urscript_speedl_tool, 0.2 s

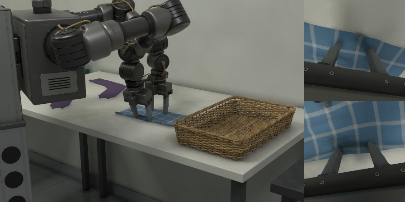R -45 574 1718, 18 95 25, 82 0 -58, 60. L 19 576 1806, 0 100 1, 82 0 -58, 60. Base. Camera 590, 0 29 96, 100 2 0

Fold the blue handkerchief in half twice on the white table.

speedl(in_tool([0.005, -0.001, 0.002, 0.00, 0.00, 0.00]), a=5) # right
rq_move(115) # right
speedl(in_tool([0.004, 0.003, 0.000, 0.00, 0.00, 0.00]), a=5) # left
rq_move(116) # left
set_base([0.000, 0.000, 0.00])
